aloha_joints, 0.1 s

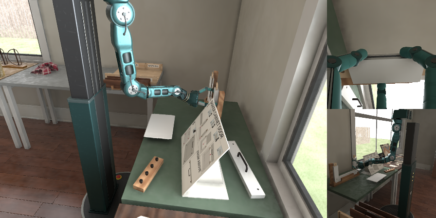R joints -31 -1 85 -15 -27 57, 554 181 182, 100 -2 1, -1 -54 84, 71, tips 0 -38 153, 40 23 152, -41 24 153. Torso joints 791. Base. Camera 369 -972 712, -8 88 -47, 99 11 2
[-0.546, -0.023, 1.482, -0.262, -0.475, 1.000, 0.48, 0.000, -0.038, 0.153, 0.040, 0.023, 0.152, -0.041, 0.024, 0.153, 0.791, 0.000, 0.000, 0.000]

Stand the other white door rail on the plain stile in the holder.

[-0.543, -0.014, 1.445, -0.266, -0.453, 1.007, 0.38, 0.000, -0.036, 0.153, 0.037, 0.022, 0.152, -0.027, 0.015, 0.151, 0.791, 0.000, 0.000, 0.000]
